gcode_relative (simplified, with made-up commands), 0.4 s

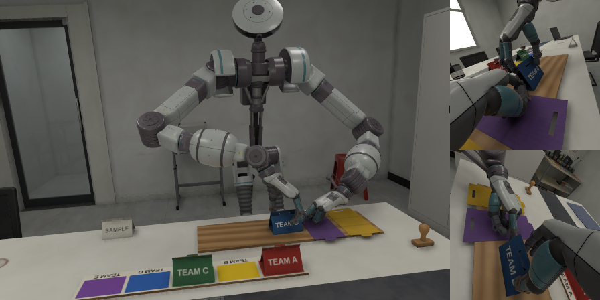R 541 -61 68, -6 -7 -100, 65 76 -9, 58, tips 21 19 153, 29 96 154, 6 97 154. L 510 65 -5, -13 -43 -90, -58 76 -28, 0, tips 44 -96 117, 40 -135 151, 7 -50 80. Base. Camera 1549 -427 564, -97 15 -21, 16 99 -6

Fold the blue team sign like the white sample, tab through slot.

T1 G91 G1 X2.8 Y-0.3 Z-7.9 A0.0 B0.0 C0.0 S57.3
T2 G91 G1 X-0.1 Y-0.6 Z3.3
